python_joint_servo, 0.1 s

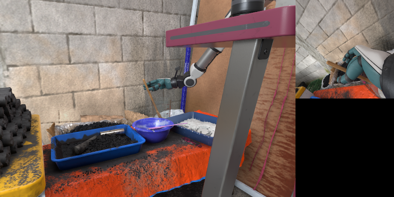R joints 36 95 35 65 -100 -42 100, 1017 -102 221, 15 94 -31, 99 -15 2, 58, tips 15 8 125, 24 80 125, 6 82 126, -10 40 66. Camera 46 496 392, 84 -51 -20, -53 -85 -3
arm.servo_j([0.633, 1.660, 0.614, 1.127, -1.753, -0.734, 1.747])
arm.gripper.move(0.058)
arm.move_thumb(0.015, 0.008, 0.125)
arm.move_index(0.024, 0.080, 0.125)
arm.move_middle(0.006, 0.082, 0.126)
arm.move_ring(-0.010, 0.040, 0.066)

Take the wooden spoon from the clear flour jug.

arm.servo_j([0.642, 1.672, 0.624, 1.131, -1.737, -0.728, 1.710])
arm.gripper.move(0.040)
arm.move_thumb(0.015, 0.018, 0.125)
arm.move_index(0.024, 0.069, 0.125)
arm.move_middle(0.006, 0.070, 0.126)
arm.move_ring(-0.010, 0.040, 0.065)
